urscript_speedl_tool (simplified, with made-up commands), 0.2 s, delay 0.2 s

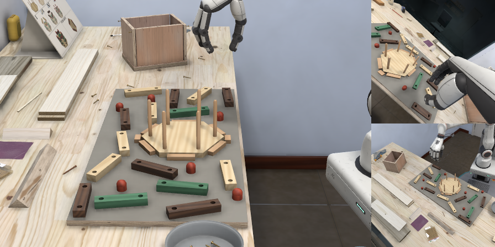R 94 524 1678, -1 100 0, -99 -1 -14, 45, tips 22 32 177, 30 98 178, 6 98 178, -18 98 173, -39 102 155. Base. Camera 736, 0 42 91, 100 1 0

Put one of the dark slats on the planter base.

speedl(in_tool([-0.086, -0.040, 0.103, -0.01, 0.01, 0.01]), a=5)
rq_move(204)
set_thumb([0.003, 0.026, -0.005])
set_index([0.000, -0.008, -0.002])
set_middle([0.000, -0.008, -0.004])
set_ring([0.000, 0.000, 0.000])
set_little([0.000, 0.000, 0.000])
set_base([0.000, 0.000, 0.00])
